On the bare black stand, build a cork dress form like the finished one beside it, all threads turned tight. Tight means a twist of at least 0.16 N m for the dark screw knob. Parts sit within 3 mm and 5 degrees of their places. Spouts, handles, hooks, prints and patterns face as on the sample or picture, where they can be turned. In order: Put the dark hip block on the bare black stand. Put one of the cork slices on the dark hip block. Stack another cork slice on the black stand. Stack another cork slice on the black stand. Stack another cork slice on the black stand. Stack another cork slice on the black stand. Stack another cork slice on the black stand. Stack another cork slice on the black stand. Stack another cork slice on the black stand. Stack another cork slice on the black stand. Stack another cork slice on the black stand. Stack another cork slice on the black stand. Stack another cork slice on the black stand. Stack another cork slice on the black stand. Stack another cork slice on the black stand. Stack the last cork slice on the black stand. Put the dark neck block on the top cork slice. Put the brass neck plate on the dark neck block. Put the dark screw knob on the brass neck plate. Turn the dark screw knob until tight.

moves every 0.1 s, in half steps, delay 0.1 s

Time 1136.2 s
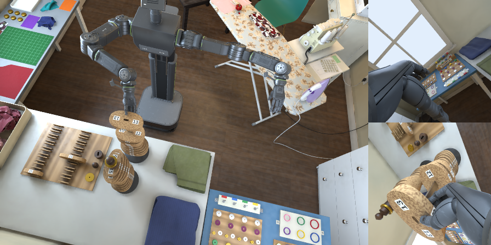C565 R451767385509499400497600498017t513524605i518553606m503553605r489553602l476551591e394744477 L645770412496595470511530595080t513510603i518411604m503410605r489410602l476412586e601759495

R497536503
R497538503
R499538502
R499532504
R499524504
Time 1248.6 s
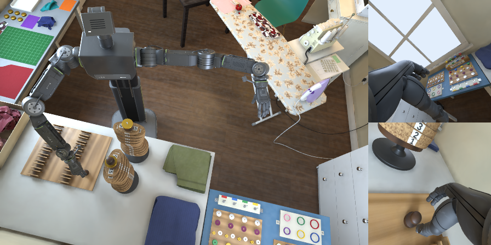C565 R373871335500600500556500417050t512508605i520570605m505571605r491534555l482532550e332770394 L616752395505595470484530594080t513510603i518411604m503410605r489410602l476412586e550741462

R498560501
R498564501
R498558501498500501500
R499548502
R497536505
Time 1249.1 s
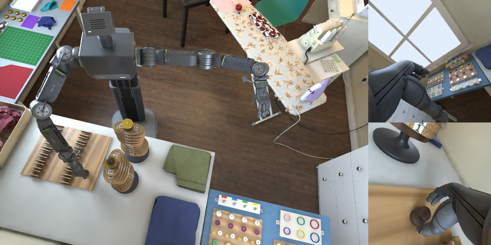C565 R373882335500600500556500417050t512508605i520570605m505571605r491534555l482532550e337780395 L616752394505595470484530594080t513510603i518411604m503410605r489410602l476412586e550741462

R497524503
R497516503
hold
hold
hold
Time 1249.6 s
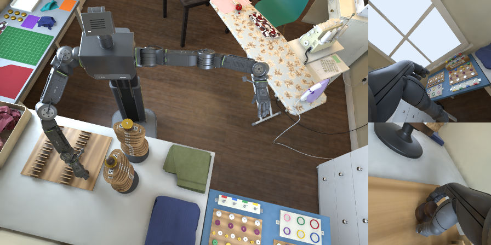C565 R373887335500600500556500417050t512508605i520570605m505571605r491534555l482532550e340785396 L616752395505595470484530594080t513510603i518411604m503410605r489410602l476412586e550741462

hold
R499498502
R501498504t500503500i500497500m500497500
Rt500505500i500495500m500495500
Ri500495500m500495500
Rt500504500i500495500m500495500
Rt500504500i500495500m500495500
